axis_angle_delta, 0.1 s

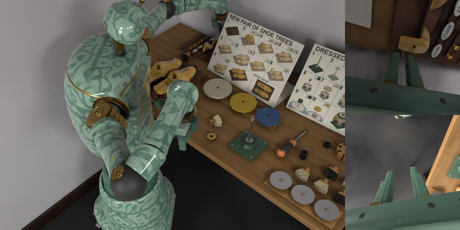R 325 -249 1118, 0 0 -100, 21 98 0, 30. L 428 693 923, 9 11 -99, -79 61 -1, 13. Base. Camera 432 -978 1982, -13 70 -71, 99 13 -6

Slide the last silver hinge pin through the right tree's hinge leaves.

right position: 0.0 0.0 0.0
left position: 0.3 0.4 -1.3; rotation: -0.01 0.06 1.00 0.5
base: 0.0 0.0 0.0
